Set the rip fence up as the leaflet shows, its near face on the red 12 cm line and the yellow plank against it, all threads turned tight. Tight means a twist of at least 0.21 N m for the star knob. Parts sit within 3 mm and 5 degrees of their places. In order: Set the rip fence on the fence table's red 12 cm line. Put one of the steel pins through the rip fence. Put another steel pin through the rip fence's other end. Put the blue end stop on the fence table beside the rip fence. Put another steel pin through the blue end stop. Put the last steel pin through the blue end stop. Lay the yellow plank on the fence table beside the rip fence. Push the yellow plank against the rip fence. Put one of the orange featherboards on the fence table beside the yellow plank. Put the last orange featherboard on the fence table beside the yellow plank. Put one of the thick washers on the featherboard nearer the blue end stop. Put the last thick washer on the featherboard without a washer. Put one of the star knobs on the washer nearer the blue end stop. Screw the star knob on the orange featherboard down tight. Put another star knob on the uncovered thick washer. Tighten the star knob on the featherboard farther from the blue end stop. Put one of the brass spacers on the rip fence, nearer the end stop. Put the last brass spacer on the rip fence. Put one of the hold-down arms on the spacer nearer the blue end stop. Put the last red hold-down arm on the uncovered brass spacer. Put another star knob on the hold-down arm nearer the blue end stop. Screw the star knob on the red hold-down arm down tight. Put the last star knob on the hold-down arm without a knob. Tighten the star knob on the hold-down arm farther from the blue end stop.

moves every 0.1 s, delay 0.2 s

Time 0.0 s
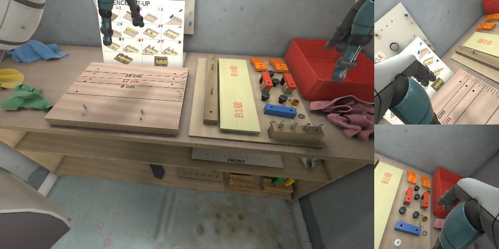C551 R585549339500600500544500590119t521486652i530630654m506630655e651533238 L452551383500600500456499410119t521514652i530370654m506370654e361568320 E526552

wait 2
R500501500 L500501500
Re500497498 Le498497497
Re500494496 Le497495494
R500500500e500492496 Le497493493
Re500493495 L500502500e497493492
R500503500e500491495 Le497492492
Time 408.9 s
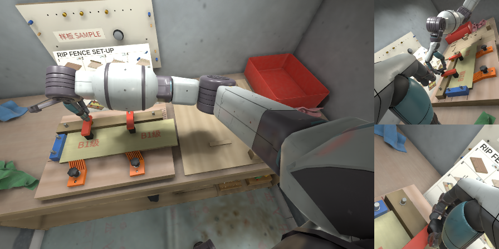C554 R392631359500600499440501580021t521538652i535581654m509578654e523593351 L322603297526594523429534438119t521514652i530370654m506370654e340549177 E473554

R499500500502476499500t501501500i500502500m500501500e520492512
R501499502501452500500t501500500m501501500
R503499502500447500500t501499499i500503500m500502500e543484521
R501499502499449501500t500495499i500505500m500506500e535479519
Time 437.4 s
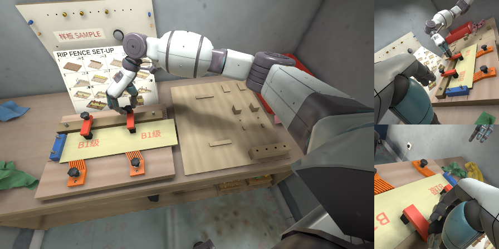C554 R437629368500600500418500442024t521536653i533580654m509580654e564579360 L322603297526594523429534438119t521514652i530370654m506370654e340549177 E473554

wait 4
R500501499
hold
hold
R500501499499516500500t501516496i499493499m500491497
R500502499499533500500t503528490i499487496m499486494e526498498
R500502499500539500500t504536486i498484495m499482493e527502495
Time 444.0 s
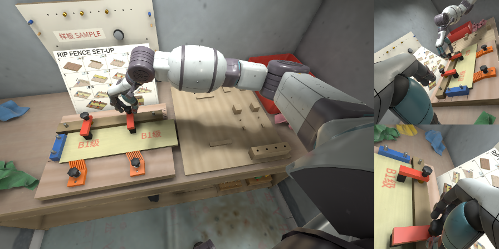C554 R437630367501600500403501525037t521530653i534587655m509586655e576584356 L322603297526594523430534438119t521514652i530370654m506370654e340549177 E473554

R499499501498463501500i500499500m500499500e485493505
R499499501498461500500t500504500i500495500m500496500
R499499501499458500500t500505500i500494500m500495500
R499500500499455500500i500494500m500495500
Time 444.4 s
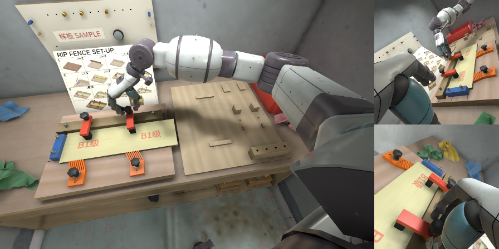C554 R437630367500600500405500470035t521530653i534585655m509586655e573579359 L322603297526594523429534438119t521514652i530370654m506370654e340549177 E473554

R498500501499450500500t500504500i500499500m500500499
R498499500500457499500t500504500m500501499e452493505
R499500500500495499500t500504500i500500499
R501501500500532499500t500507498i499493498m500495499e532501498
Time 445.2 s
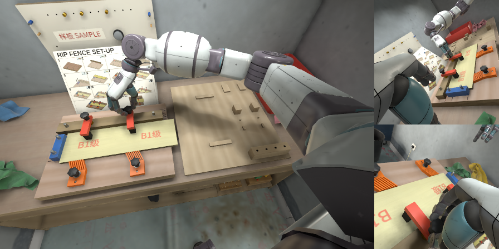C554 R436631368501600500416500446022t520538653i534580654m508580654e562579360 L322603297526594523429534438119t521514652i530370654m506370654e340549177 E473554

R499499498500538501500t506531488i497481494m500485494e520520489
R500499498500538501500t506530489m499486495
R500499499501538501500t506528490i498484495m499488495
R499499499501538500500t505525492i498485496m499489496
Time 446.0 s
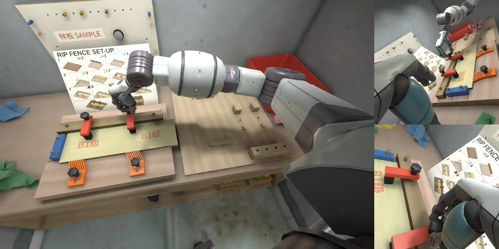C554 R437631367500600499413500550021t521538653i535579655m509579654e575589354 L322603297526594523429534438119t521514652i530370654m506370654e340549177 E473554

R498500500501554499500t502511497i499493498m500495498
R498499500501555499500t500502500i500499500m500499500e439522490
R499499499501547498500t500501500i501501500m500501500
R499499499501526498500t500501500m500501500
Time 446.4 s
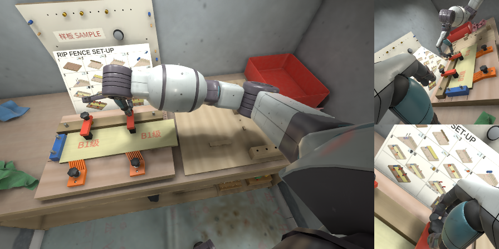C554 R436631367498600499470501595022t521537653i534579655m509579654e559600350 L322603297526594522429534438119t521514652i530370654m506370654e340549177 E473554

R499500499501509498500t501501500i500501500m500501500
Rt501500500i500501500m500501500
Rt501497499i500504500m500504500
Rt501494500i499507500m500507500
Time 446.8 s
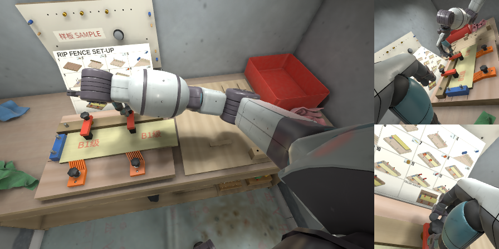C554 R436630367499600500513500599026t521535653i535581655m509582654e545604347 L322603297526594523429534438119t521514652i530370654m506370654e340549177 E473554

Rt500494500i499505500m500505500
Rt500497500i499502500m500501500
R500499500500491500500
R500498501500470500500e532485510
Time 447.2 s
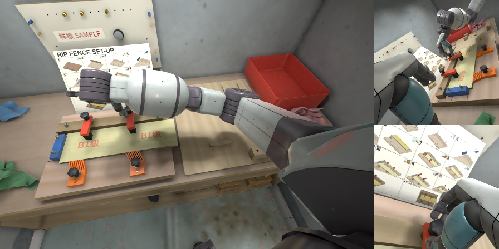C554 R436630367500600500513500599038t521530653i534587655m509588654e544604347 L322603297526594523429534438119t521514652i530370654m506370654e340549177 E473554

R501497502500453500500
R503498502499446500500
R503500500499446501500e553476508
R501499500499448502500
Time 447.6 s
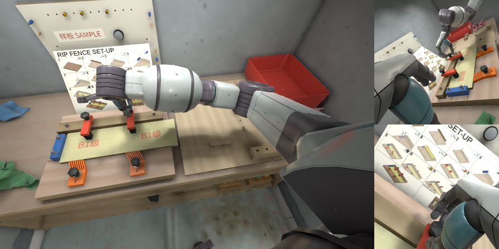C554 R436630367501600501475499597037t521529653i534587655m509587654e556599351 L322603297526594523430535438119t521514652i530370654m506370654e340549177 E473554

R500499501499451502500
R500499502498456502500e522477507
R500499501498460501500e513474509
R501499502499462501500
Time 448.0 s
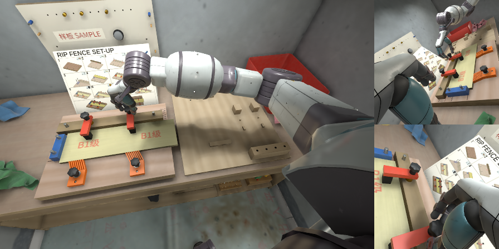C554 R436630367501600501411501545037t521529653i534587655m509586654e573589354 L322603297526594523430534438119t521514652i530370654m506370654e340549177 E473554

R500499502499462501500
R500500501498462501500
R499500501498461501500t500502500i500496499m500498500
R499500501499459500500t500506500i500494499m500495500
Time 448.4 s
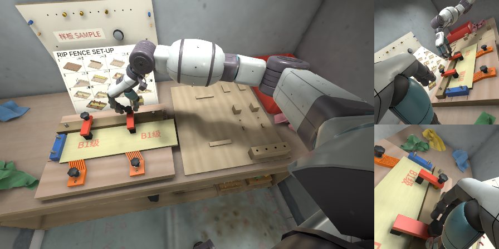C554 R436630368501600501400501497037t521529653i534587655m509586654e574581357 L322603297526594523429534438119t521514652i530370654m506370654e340549177 E473554

R499499501499457500500t500509500i500495500
R499499501499453500500t500504500i500497500m500496500e454494506
R499500500499449499500t500499500i500501500m500496500
R499500500500477499500t500501500i500498500m500499500
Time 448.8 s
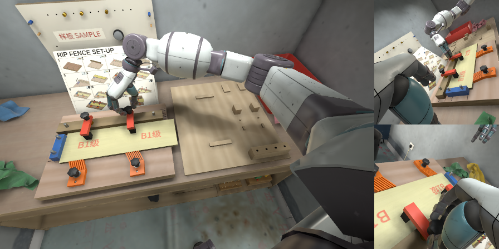C554 R436630368499600500425500434027t522535653i534582655m509582654e563581359 L322603297526594523429534438119t521514652i530370654m506370654e340549177 E473554

R499501500500521499500t501516496i499491498m500493497
R503501500500544499500t503531490i498485496m499488495e544503498
R503499499500547500500t505536486i497482494m499485494
R501499499500545501500t506533487m499486494
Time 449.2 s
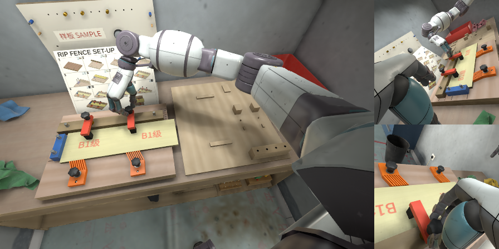C554 R437631368501600500431501428023t520537653i534581655m509578653e556580360 L322604297526594522430535438119t521514652i530370654m506370654e341549177 E473554

R499499498500541501500i497480494m499485494
R499499498500539501500t506531488i497481494m500487494e524507493
R499499498501538501500t506529490i497483495m500489496
R499499498501538501500t506527491i497484495m500491496
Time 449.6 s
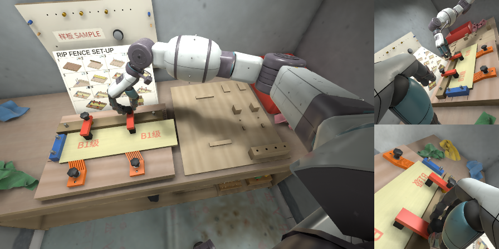C554 R437631368501600500401501483020t520538652i534581655m508577653e571580358 L322603297526594523429534438119t521514652i530370654m506370654e340549176 E473554

R499499498501538501500t505524492i498485496m500492497
R499500498501540501500t505522493i498486496
R498500498501543500500t505521493m500493497
R498500499501546500500t505520494i497487496
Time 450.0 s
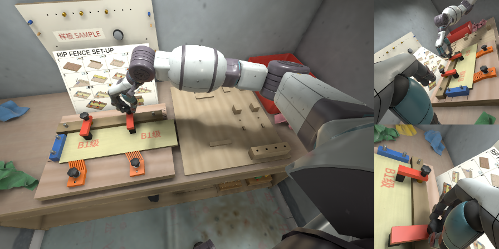C554 R437630367500600499408500539021t520538653i535581655m508577653e576584356 L322603297526594523429534438119t521514652i530370654m506370654e340549176 E473554

R497500499501550499500t505519494m500494497e461521495
R497500499501553499500t504515496i498491497m500495498
R497500500501555499500t501505499i500497500m500499500
R497499499501548499500t500501500i501500500m500501500e445518491
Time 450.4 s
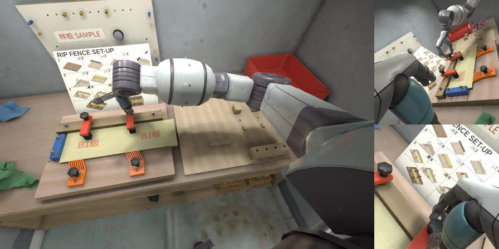C554 R436631367500600499455501589021t520537653i534581655m508577653e566593354 L322603297526594523429534438119t521514652i530370654m506370654e340549177 E473554

R498499499501510498500t500501500i500501500
R499498500501469498500t501500500i500501500m500501500
R501498501501449500500i500502500e551477511
R502499500500446501500t501498499i500504500m500502500
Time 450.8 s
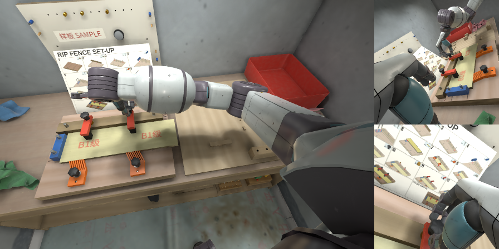C554 R437631367500600500490501599025t519535653i535581655m508579654e551600351 L322604297526594523430534438119t521514652i530370654m506370654e341549177 E473554

R501499500499448501500t501495499i500505500m500506500
R499500501499451501500t501494500i499503500m501508500e535477505
R499500501499455501500t501497501
R500499501499459502500m501501501e515474508
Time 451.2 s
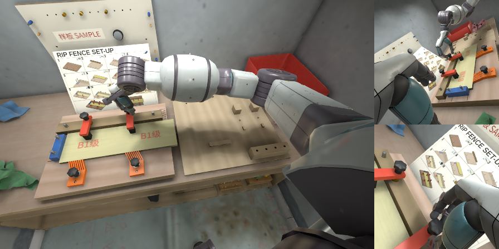C554 R436630367501600501423501564033t521532652i535586655m508584654e569590354 L322603297526594523429534438119t521514652i530370654m506370654e340549177 E473554

R501499501498462502500
R501499502498463501500
R500500501499463500500
R499499501499463500500t500502500i500498500m500499500
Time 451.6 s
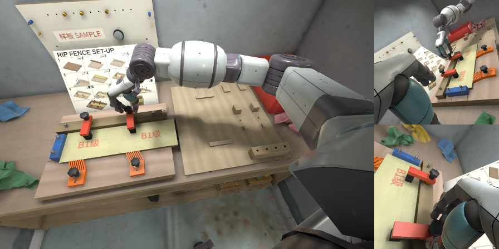C554 R437630367501600501400500510037t521530653i534587655m509587655e576580357 L322603297526594523429534438119t521514652i530370654m506370654e340549177 E473554

R499500501499461500500t500505500i500495500m500495500
R498500501499459500500t500506500i500494500m500494500
R498499501499456500500t500505500i500494500m500494500e460498505
R499499500499451499500t500505500i500499500m500500499
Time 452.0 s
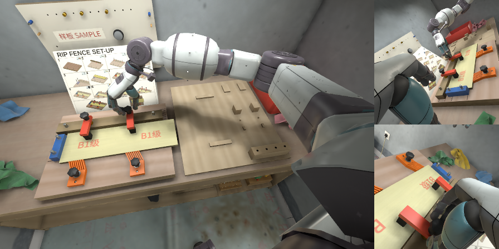C554 R437630368500600501411500455030t521533654i534583655m509584655e570578359 L322603297526594523429534438119t521514652i530370654m506370654e340549177 E473554

R499500500499458499500t501507498i499495498m500496498
R499501500499495499500t502519494i498489497m499490496e493498501
R500501499500533499500t503530489i498484495m499485494
R503500499500546500500t502526491i498487496m499490496
